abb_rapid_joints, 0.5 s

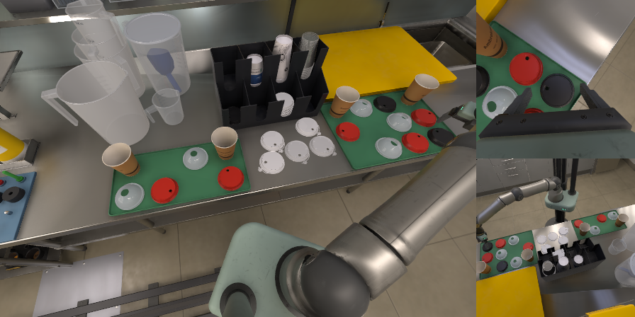R joints 33 69 -4 34 12 54 -20, 730 -431 75, 38 -12 -92, -31 -95 0, 97. Torso joints 497. Base. Head 20 60. Camera -5 173 671, 47 17 -87, 35 -94 0
MoveAbsJ [32.6,69.3,-3.8,34.3,12.1,54.1,-20.5], vmax, fine, tool0;
g_MoveTo 97.3;
Set_torso [496.9];
Set_base [0.0,0.0,0.0];
Set_head [20.3,60.3];

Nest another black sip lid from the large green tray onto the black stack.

MoveAbsJ [32.7,71.9,-3.5,34.3,12.2,51.4,-20.9], vmax, fine, tool0;
g_MoveTo 104.4;
Set_base [0.1,0.0,0.0];
